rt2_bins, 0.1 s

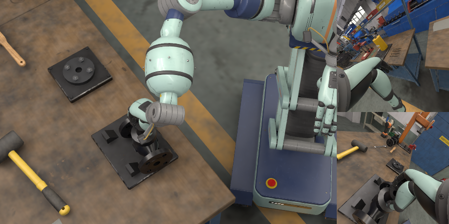R 498 -532 1005, 2 -1 -100, -66 -75 0, 28, tips 15 23 124, 25 66 125, 6 67 125, -10 44 55. L 448 -75 1137, 0 0 -100, -100 0 0, 96, tips 15 12 123, 21 -106 124, 4 -106 125, -13 -107 122. Camera 1164 -287 2290, -49 -12 -86, -18 98 -4

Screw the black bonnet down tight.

0 128 128 128 128 128 131 215 125 119 130 129 132 129 128 132 129 128 128 128 128 128 128 128 128 128 0 128 128 128 128 128 128 128 128 128 128 128 128
